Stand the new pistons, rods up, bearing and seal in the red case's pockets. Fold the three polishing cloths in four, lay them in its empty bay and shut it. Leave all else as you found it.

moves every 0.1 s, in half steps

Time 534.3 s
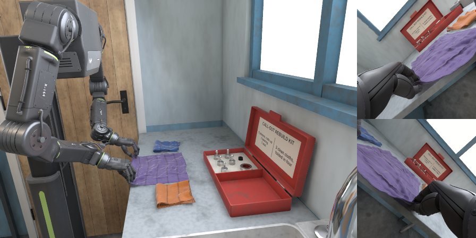C516 R448621462532595503594468510000t512536605i516546606m504546606r490538602l477540592e401548394 L443621513532595503406532491000t514463602i519452605m503454604r490458602l477456592e393542570

R508476502498500508500 L508476502500502508500
R512474501498502508500 L510476501500502508500t501489495
R514474501499502510500 L514474503501500510500
R518472501499500512500 L518472503499500510500
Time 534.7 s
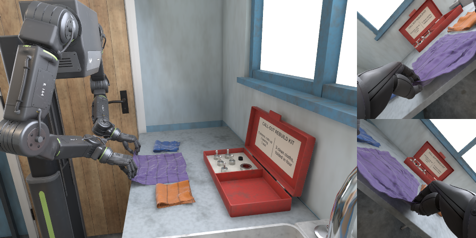C516 R450617463527596502596473509000t512536605i516546606m504546606r490538602l477540592e401548392 L445616514527596503404527491000t514463602i519452605m503454604r490458602l477456592e394540573

R520472503499500512500 L520470503499500512500
R524470503499500514500e519500489 L522470503499500512500
R526472503499500514500t503519492e524500491 L524470505499500514500
R526472503499500514500 L526472505499500514500
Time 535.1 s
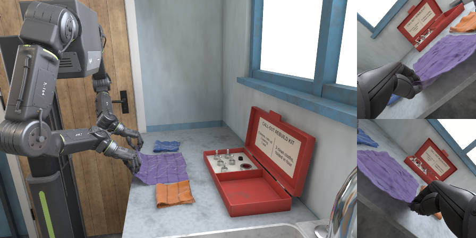C516 R453612463519598502598481509000t512536605i516546606m504546606r490538602l477540592e404547391 L448611514520598502402520491000t514463602i519452605m503454604r490458602l477456592e396539576

R526472503499500514500 L528472505499500514500
R528472503499500514500 L528474505499500514500e529490517
R530474502499500514500 L528474503499500514500
R532478502499500516500 L532476504499500516500
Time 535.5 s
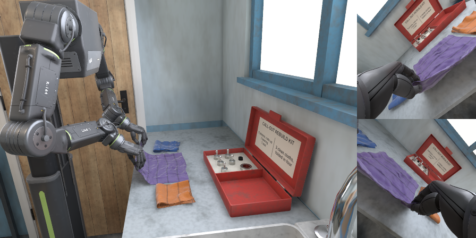C516 R458607463511599501599489509000t512536605i516546606m504546606r490538602l477540592e407548390 L453607515511599501401511491000t514463602i519453605m503454604r490458602l477456592e400537578

R536480502499500516500 L536478504497500516500
R540482504497500516500 L540482506497500518500
R542486504497500518500 L542486506497500518500
R542488506499500518500 L542488506499500518500
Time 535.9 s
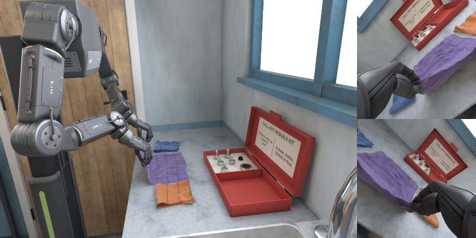C516 R464604464501600500600499509000t512536605i516546606m504546606r490538602l477540592e413549392 L459604516501600500400501491000t514463602i519453605m503454604r490458602l477456592e406536580

R542488506499500518500 L542488506499500518500
R542490506499500518500 L542490504499500518500
R544492504497500518500 L544492506499500518500
R544496504499500516500 L542494506499500516500
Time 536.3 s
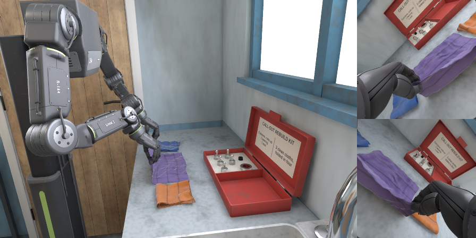C516 R472603465490599499599510509000t512536605i516546606m504546606r490538602l477540592e420550394 L466602517490600499401490491000t514463602i519453605m503455604r490458602l477456592e412536580

R542498504499500514500e547502516 L542498506499500514500
R540502504499500514500 L540502506499500514500
R538506502499500512500 L538506504499500512500
R538510502499500512500 L538508504499500512500e538498494
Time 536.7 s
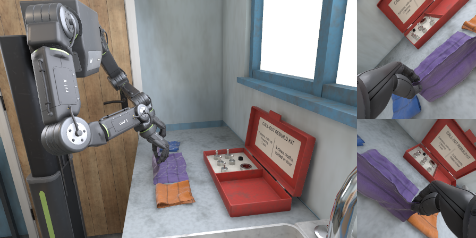C516 R479603465481598498598519509000t512536605i516546606m504546606r490538602l477540592e427550397 L473603518481598499402481491000t514463602i519453605m503455604r490458602l477456592e418536578

R536510502499500512500 L538510506499500512500
R536512504499500512500 L538512506499500512500
R536514504499500512500 L536514506499500512500
R534514504499500510500 L532516504499500510500
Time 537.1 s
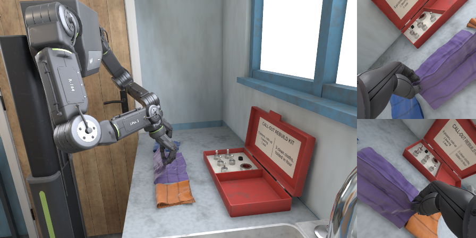C516 R484605466475597497596525509000t512536605i516546606m504546606r490538602l477540592e433550401 L479605519475597498404475491000t514463602i519453605m503455604r490458602l477456592e424536577

R530516502501500510500 L530516504499500510500
R526516501500500508500 L526516503498500508500
R524518501500500508500 L524516505498500508500
R524518501498500508500 L524518503498500508500
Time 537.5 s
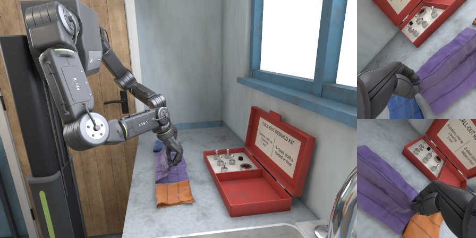C516 R490608466469595497594532509000t512536605i516546606m504546606r490538602l477540592e437550404 L485608520469595497405468492000t514463602i519453605m503455604r490458602l477456592e428537574

R524518501498500508500 L524518503498500508500
R522518503498500508500 L522518503500500508500
R520518501500500508500 L520518503500500508500
R516514501500500506500 L514514503500500506500
